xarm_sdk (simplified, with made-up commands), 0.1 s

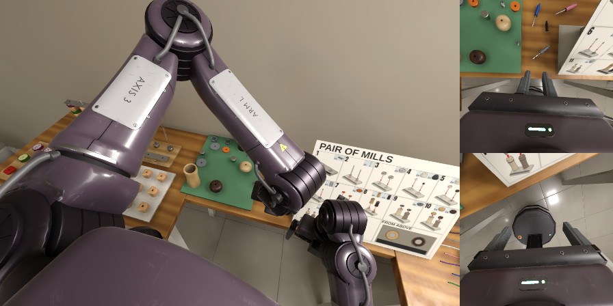R 370 -57 90, 0 0 -100, 0 -100 0, 110. L 420 89 151, 44 11 -89, 24 -97 0, 24. Base. Head 33 49. Camera 119 43 676, 55 36 -76, 55 -84 0
right.set_servo_cartesian([370.4, -57.1, 90.3, 179.9, 0.1, 0.0])
right.set_gripper_position(850)
left.set_servo_cartesian([419.7, 89.4, 150.9, -179.7, -27.1, 13.9])
left.set_gripper_position(183)
base.move(0.0, 0.0, 0.0)
head.move(33.2, 49.2)

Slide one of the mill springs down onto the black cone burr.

right.set_servo_cartesian([371.0, -57.6, 90.0, 179.9, 0.1, 0.0])
left.set_servo_cartesian([437.6, 107.5, 137.3, -179.7, -27.0, 13.9])
base.move(0.0, -0.1, 0.0)
